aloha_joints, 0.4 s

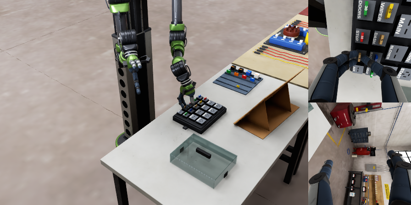R joints 31 -1 141 0 -100 -1, 504 -470 1258, 85 -49 -17, 15 -8 99, 126, tips 0 -75 146, 12 74 147, -12 74 147. L joints -45 12 80 -28 -71 -124, 460 -99 895, -8 -2 -100, 99 11 -9, 9, tips 0 13 145, 12 -12 146, -12 -13 146. Torso joints 763. Base. Camera 1425 -1189 1966, -61 54 -58, 68 73 -4
[-0.780, 0.213, 1.403, -0.491, -1.238, -2.170, 0.07, 0.000, 0.013, 0.145, 0.012, -0.012, 0.146, -0.012, -0.013, 0.146, 0.536, -0.017, 2.461, 0.007, -1.740, -0.009, 1.00, 0.000, -0.075, 0.146, 0.012, 0.074, 0.147, -0.012, 0.074, 0.147, 0.763, 0.000, 0.000, 0.000]

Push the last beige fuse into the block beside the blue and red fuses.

[-0.774, 0.215, 1.433, -0.466, -1.261, -2.220, 0.09, 0.000, 0.015, 0.145, 0.012, -0.014, 0.146, -0.012, -0.013, 0.146, 0.535, -0.018, 2.460, 0.006, -1.740, -0.009, 1.00, 0.000, -0.075, 0.146, 0.012, 0.074, 0.147, -0.012, 0.074, 0.147, 0.763, 0.000, 0.000, 0.000]
